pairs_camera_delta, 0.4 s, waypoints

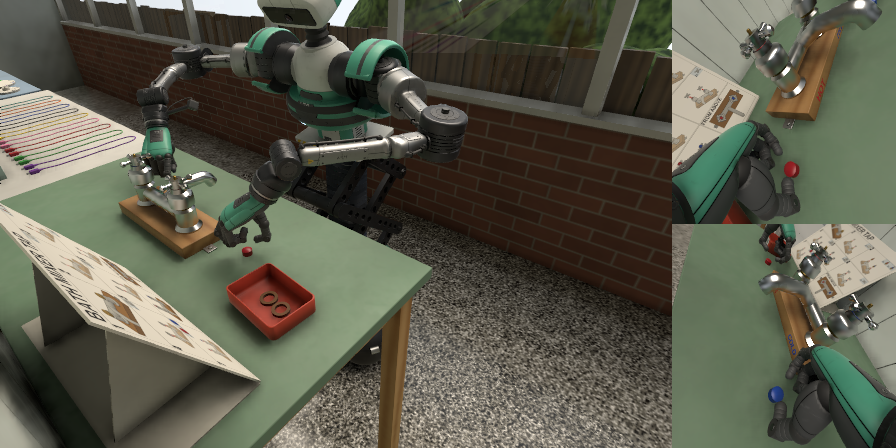R -455 -129 1120, 4 82 57, 19 56 -81, 20, tips 16 22 106, 17 71 108, 6 44 74, -10 40 66, -21 39 60. L -189 45 847, 4 82 56, 99 -9 5, 20, tips 17 -23 107, 17 -71 108, 6 -44 74, -10 -40 66, -21 -39 60. Base. Camera 1380, -4 -82 -56

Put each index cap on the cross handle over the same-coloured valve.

R: position x=-2 y=+24 z=+17 rotation rx=+0.0 ry=-0.2 rz=-0.2 grip=+1 thumb thumb_x=+0 thumb_y=+0 thumb_z=+1 index index_x=+0 index_y=+0 index_z=+0 middle middle_x=-1 middle_y=+0 middle_z=+0 ring ring_x=+0 ring_y=+0 ring_z=+0 little little_x=+0 little_y=+0 little_z=-1 | L: position x=+0 y=+25 z=+14 rotation rx=-0.2 ry=-5.0 rz=-3.4 grip=-1 thumb thumb_x=+0 thumb_y=+0 thumb_z=+0 index index_x=+0 index_y=+0 index_z=+0 middle middle_x=+0 middle_y=+0 middle_z=+1 ring ring_x=+0 ring_y=+0 ring_z=+0 little little_x=+1 little_y=+0 little_z=+0 | base forward=+0 left=+0 turn_left=+0.0
